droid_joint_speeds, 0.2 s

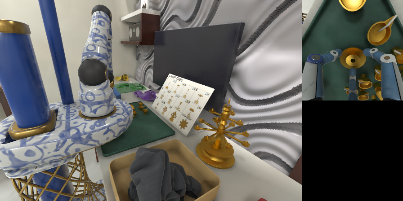R joints -66 39 2 139 -30 3 84, 166 271 800, 0 0 -100, 97 25 0, 61, tips 0 -38 146, 33 19 147, -34 20 147. Torso joints 575. Base. Camera -2 -592 1255, 45 80 -39, 88 -48 4

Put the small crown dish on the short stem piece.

[-0.02, 0.00, -0.01, -0.01, 0.01, 0.01, 0.01, 0.68, 0.000, 0.000, 0.000, 0.000, 0.000, 0.000, 0.000, 0.000, 0.000, 0.000, 0.000, 0.000, 0.00]
